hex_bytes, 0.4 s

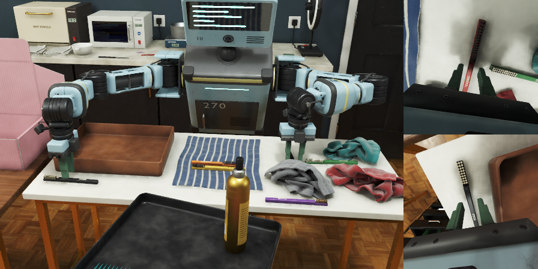R -416 639 1078, 0 100 -1, 13 1 99, 30. L 320 648 1195, 0 100 0, 100 0 1, 32. Base. Camera 1477, 0 43 90, 100 -1 0

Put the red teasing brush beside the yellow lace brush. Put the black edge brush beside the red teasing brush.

7FF7FB8D7800800800BA28078008B5800800800B53800800800
